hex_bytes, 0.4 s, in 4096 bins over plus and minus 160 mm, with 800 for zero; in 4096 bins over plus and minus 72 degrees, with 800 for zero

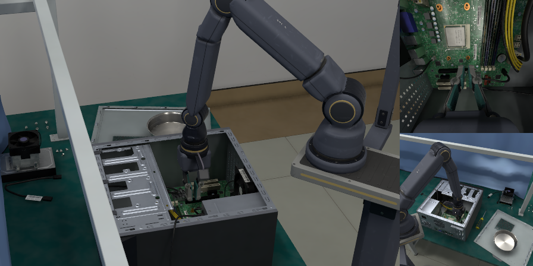R 11 1008 1299, 0 100 0, -96 0 -27, 7. Camera 1068, 1 54 84, 100 -3 0

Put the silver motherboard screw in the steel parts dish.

8027FD5BF800800800FFF
